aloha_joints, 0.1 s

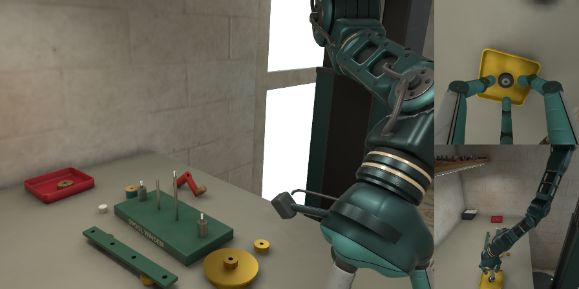R joints -59 18 58 -39 -59 -107, 349 334 49, 0 0 -100, -100 -2 0, 46, tips 0 -31 152, 27 15 152, -27 15 153. Torso joints 834. Base. Camera 628 484 340, -51 -80 -31, -84 54 0
[-1.033, 0.323, 1.011, -0.684, -1.034, -1.859, 0.31, 0.000, -0.031, 0.152, 0.027, 0.015, 0.152, -0.027, 0.015, 0.153, 0.834, 0.000, 0.000, 0.000]

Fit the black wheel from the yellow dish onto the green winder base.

[-1.035, 0.357, 0.894, -0.719, -0.971, -1.792, 0.31, 0.000, -0.031, 0.153, 0.026, 0.015, 0.153, -0.027, 0.015, 0.153, 0.834, 0.000, 0.000, 0.000]
